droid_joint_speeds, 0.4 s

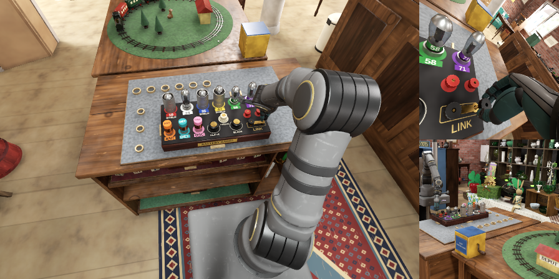R joints 28 24 17 116 105 -26 -83, 496 -143 110, 0 0 -100, 71 -71 0, 19, tips 12 21 104, 18 51 106, 4 53 106. Torso joints 520. Base. Head -9 56. Camera 10 148 725, 55 -8 -83, -15 -99 0

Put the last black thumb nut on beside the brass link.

[-0.07, 0.05, -0.05, -0.01, -0.17, 0.00, 0.18, 0.96, 0.003, 0.003, -0.001, 0.000, 0.000, 0.000, 0.000, -0.003, -0.001, 0.000, 0.000, 0.000, 0.000, 0.00, 0.00]
